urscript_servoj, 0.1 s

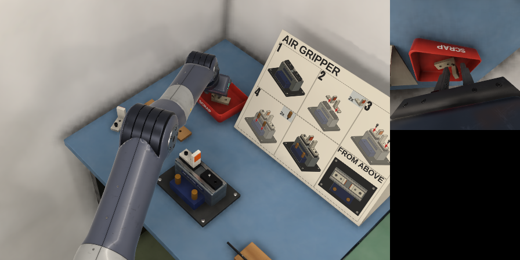R joints -16 74 31 -1 45 2, 804 204 838, 49 12 -87, -24 97 -1, 28. Torso joints 462. Base. Camera -84 -328 1915, 53 35 -77, 56 -83 1
servoj([-0.2723, 1.2879, 0.5417, -0.0258, 0.7858, 0.0370])
rq_move(190)
set_torso([0.462])
set_base([0.000, 0.000, 0.0000])

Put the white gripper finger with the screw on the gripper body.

servoj([-0.2749, 1.2722, 0.5497, -0.0298, 0.7928, 0.0360])
